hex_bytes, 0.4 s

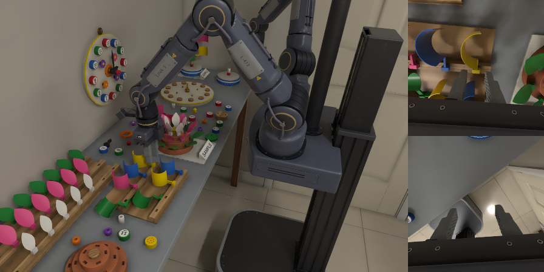R 262 558 1507, -1 100 0, 76 0 65, 63. L -144 616 852, 6 100 -2, 35 0 94, 29. Base. Camera 680, 2 53 85, 100 -4 0

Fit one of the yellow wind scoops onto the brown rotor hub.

8008008008008008006E68087FC8C08007FC7E4BCF800800800
